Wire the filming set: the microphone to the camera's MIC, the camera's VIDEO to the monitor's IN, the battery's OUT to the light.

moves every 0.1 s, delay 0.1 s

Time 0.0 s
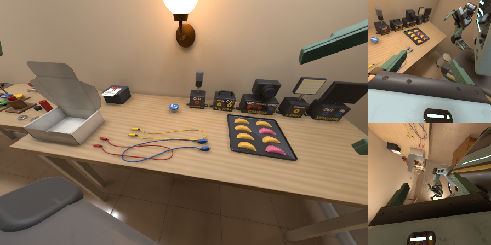C541 R540518280414548519500537407110e617558245 L449505281588540526535482408110e368551284 E522541

hold
E490500
E466500
E438500
E421500
E424500
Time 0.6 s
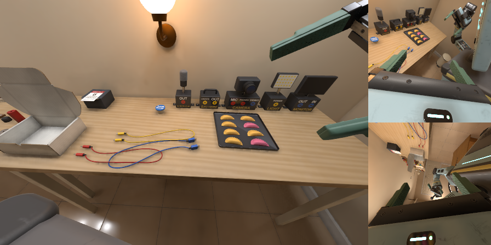C541 R529518287412548501519537409110e611558269 L439505269581540543553482417110e359551255 E510541

E448500
hold
hold
hold
hold
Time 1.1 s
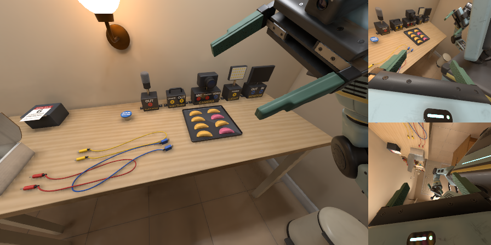C541 R518518291413548485535537414110e602558288 L433505257572540557567482428110e357551229 E500541

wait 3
R500495499e501495499 L500496499e500496498
R500488499e502487498 L500489499e500489496
R500481499501500500500e503479497 L500481498501500500500e500482495
R500476499e502475497 L500476499e499477492
R500474499e501473497 L500474499e499474491
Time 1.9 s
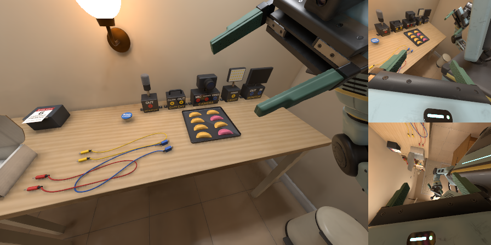C541 R518516292413548486535537414110e603555288 L433504258572539558567483428110e356549227 E500541

R500476499e501475497 L500476499e499476493
R500480500e501479496 L500480499e500481496
R500480500e501479495 L500480500e500481497
R500480500501500500500e501478494 L500480500e501481498
R500479500e501477493 L500479500501500500500e501480498
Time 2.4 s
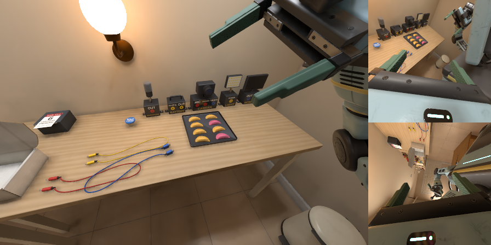C541 R518516296413548486535538414110e603554290 L433504261572539557567482428110e356549229 E500541

R500478500e502475493 L500478500e501479497
R500480501e502477492 L500480500500500500500e501479497
R500486502499500500500e502482491 L500485501499500500500e502484500
R500493502e503488490 L500491503499500500500e503491503
R500500503499500500500 L500498504499500500500
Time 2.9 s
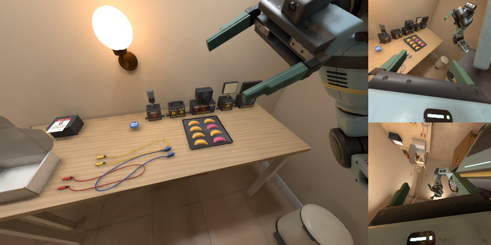C541 R518519303413548486535538414110e604557292 L433507269572539557567483428110e357554235 E500541

hold
hold
L500498499
hold
hold
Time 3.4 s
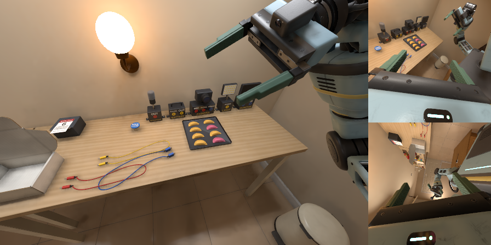C541 R518522304413548485535537414110e604559293 L433509270572540557567482428110e357555236 E500541

B502503502
B504508504
B506513506
B508518509
L498500500 B511522511
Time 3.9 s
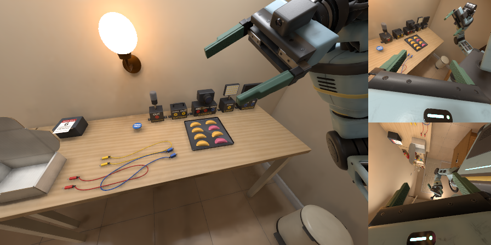C541 R518521304413548485535537414110e603559294 L433509270572540557567482428110e356555236 E500541

B513526513
B514529514
B515532516
B516534517
B517536518
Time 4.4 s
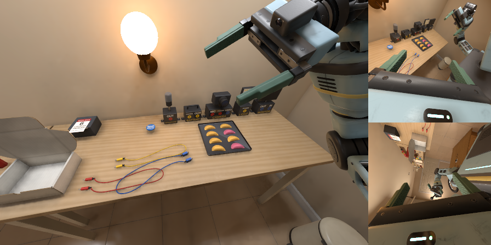C541 R518521304413548485535537414110e602559294 L433509270572540557567482428110e355555236 E500541

B517537518
B517537519
B517537519
B517536518
B517534517
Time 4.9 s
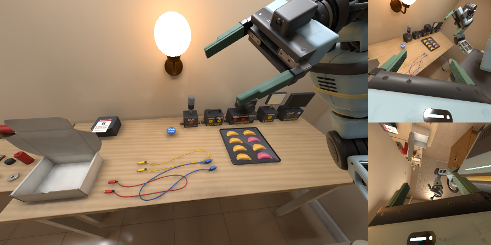C541 R518521304413548485535537414110e602559294 L433509270572540557567482428110e355555236 E500541

B515532516
B514529514
B512526513
B510522511
B508517509
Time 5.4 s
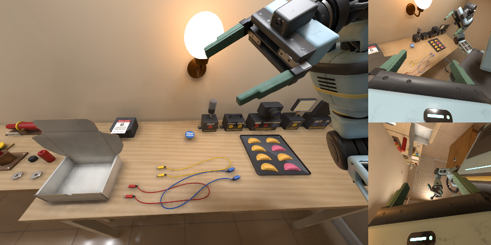C541 R518521304414548485535537414110e603559294 L433509270572540557567482428110e356555236 E500541

B507513507
B504508504
B502503501
hold
hold
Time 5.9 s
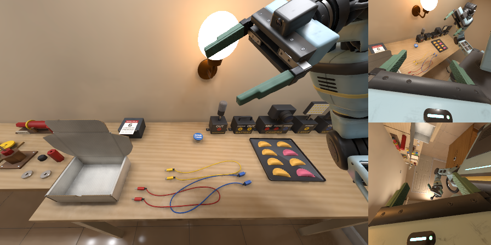C541 R518521304414548485535537414110e605559293 L433509270572540557567482428110e358555236 E500541

hold
hold
hold
R499500499
R498499498498499501500
